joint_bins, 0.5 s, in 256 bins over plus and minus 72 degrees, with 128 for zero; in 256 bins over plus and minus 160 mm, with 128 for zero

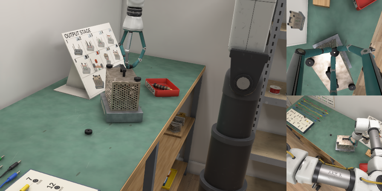R joints 65 70 -81 99 -101 77 52, 458 -360 174, 1 0 -100, -92 39 -1, 19, tips 0 -14 198, 15 6 198, -16 5 199. Torso joints 541. Base. Camera 8 906 560, 27 -89 -36, -94 -32 9

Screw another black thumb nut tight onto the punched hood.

124 128 133 128 126 130 232 6 128 128 128 128 128 128 130 129 127 128 128 128 128
